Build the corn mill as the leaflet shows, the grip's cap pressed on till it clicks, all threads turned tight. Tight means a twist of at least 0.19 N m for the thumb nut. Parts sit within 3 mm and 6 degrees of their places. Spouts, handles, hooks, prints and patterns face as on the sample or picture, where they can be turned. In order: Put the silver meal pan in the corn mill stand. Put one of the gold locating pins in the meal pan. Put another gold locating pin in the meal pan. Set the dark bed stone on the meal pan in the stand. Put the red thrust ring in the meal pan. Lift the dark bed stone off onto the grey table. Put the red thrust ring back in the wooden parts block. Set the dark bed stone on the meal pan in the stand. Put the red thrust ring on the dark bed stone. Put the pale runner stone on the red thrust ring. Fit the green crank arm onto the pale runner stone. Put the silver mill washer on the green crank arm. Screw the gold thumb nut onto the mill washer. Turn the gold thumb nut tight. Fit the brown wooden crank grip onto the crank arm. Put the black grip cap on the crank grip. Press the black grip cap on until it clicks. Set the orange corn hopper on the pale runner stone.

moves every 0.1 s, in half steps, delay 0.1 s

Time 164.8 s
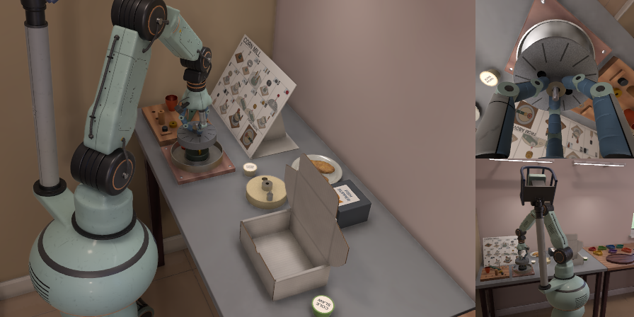C536 R473731606500600500456500590019t500483646i516510646m485508646e444613545

R500434500
R500434500
R498434499i466477471
R503442484500502500500
R509456458500506500500
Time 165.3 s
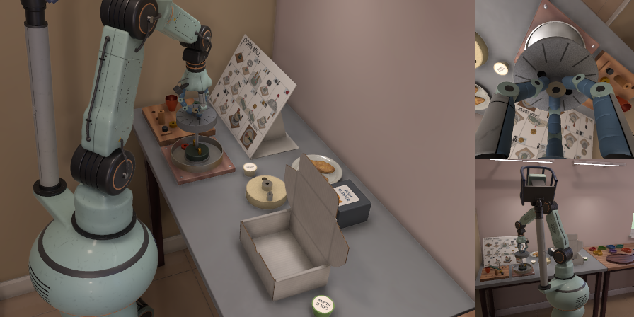C536 R473713606500600500456500590019t500484646i516510646m485509646e439609536

R517470429500510500500
R522486407500514500500
R525494395498516499500
R525496391498516499500
R525496391500516500500t500528482i465478470m535483471
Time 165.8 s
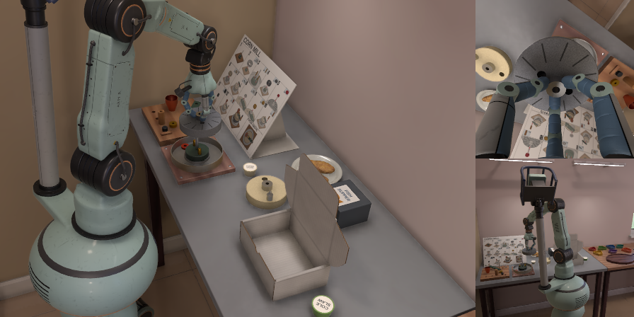C536 R478709586500600500466500594019t500483646i517510646m485509645e434605523

R525498395498516499500
R524510404497516501500
R518532423497512501500
R512554451498508499500
R506570476
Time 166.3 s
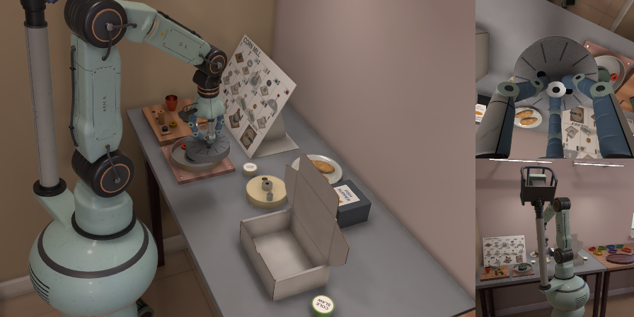C536 R484713560499600500479499598019t500483646i517510646m486509645e427603514

R502576494
R500576500
R500574500
R500572500
R500572500
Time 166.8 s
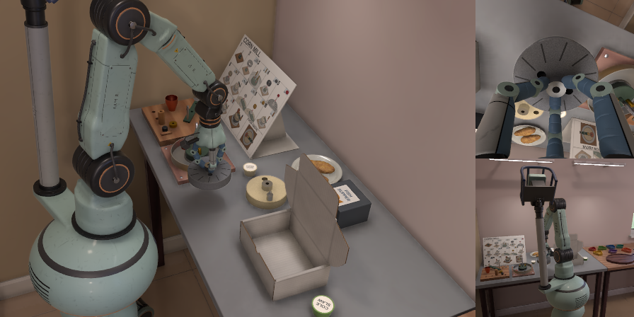C536 R484735557499600500481500598019t500483646i517510646m486509645e439606524

R498570499
R500558500
R500538500
R498524499
R498516499
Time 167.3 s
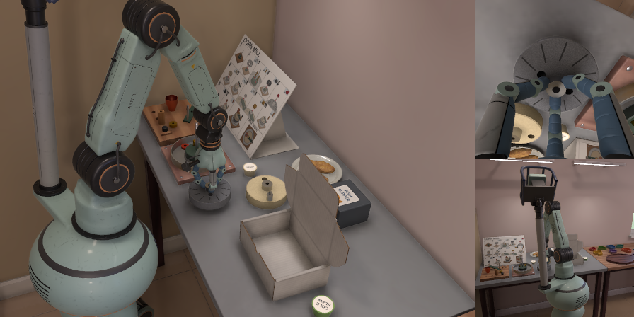C536 R485753557499600499481500598019t500483646i517510646m486509645e453612534

R500508500t501528483m534482472
hold
hold
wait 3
R497496501
hold
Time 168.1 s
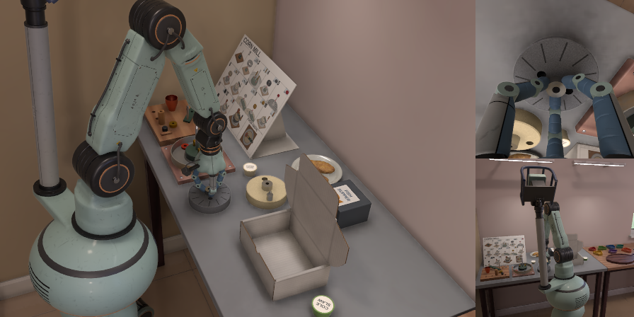C536 R485756557499600499481500598019t500483646i517510646m486509645e456614536

R500496500
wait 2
R500502500t501521488i471482479m528486480
Rt500508497i489493495m510495495
Rt500499500i501500500m499500500
Rt500497500i502501500m498501500
Rt500495500i504502500m496502500
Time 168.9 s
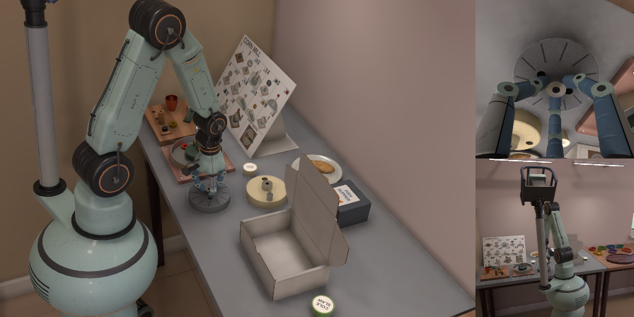C536 R484756557500600500481500598023t500481646i518511646m484510646e456614536

Rt500493500i505503500m494504500
Rt500494500i506503500m494503500
Rt500495501i506503501m496502501
R500498500i505503501
R500490500
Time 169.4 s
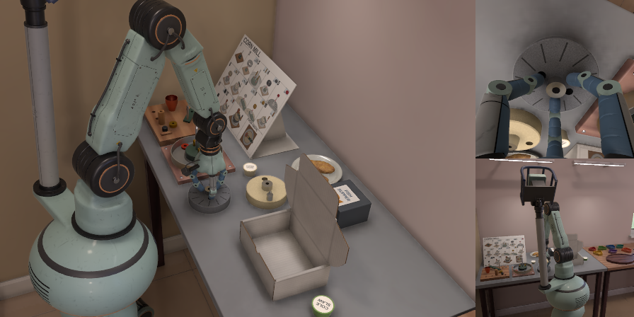C536 R484756557500600500481500598039t500473647i525515646m477513647e456614536

R500482500t500500499i499500500
R500478500t500501500i497498500
R498478499
R500486500
Ri499499500
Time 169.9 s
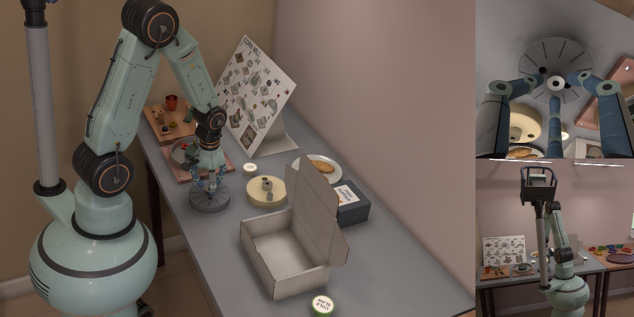C536 R484751557500600500481500598038t500474647i524514647m477514647e452612533

hold
hold
Rt500497501i502501501m498501501
Rt500484504i513508504m486508504
Rt500467504i530518504m469518504
Rt500457501i540524500m459523500
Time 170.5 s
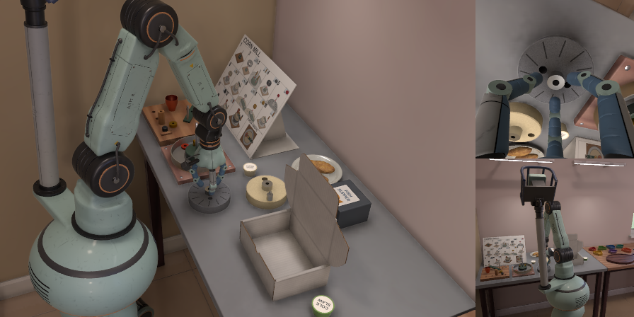C536 R484751557500600500481500598046t500469649i527515648m473516648e452612533

Rt500463497i535520496m466520496
Rt500477495
Rt500488496
hold
hold
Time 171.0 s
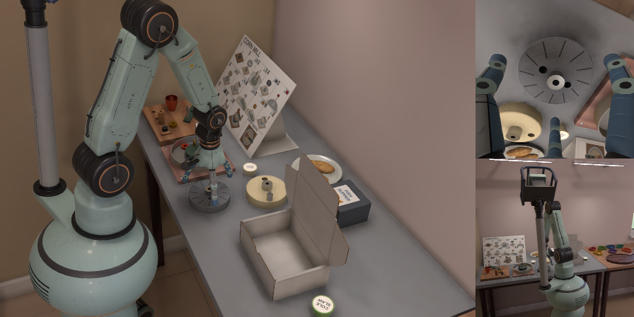C536 R484751557500600500481500598142t500419647i570540647m430541648e452612533

Rt500501500m499500499
R500494500t500514500i490494499m509494499
R500482500t500513500
R495466511500504500500t500511499i491495499m509495499
R487454531500508500500t500507500i491495500m509495500
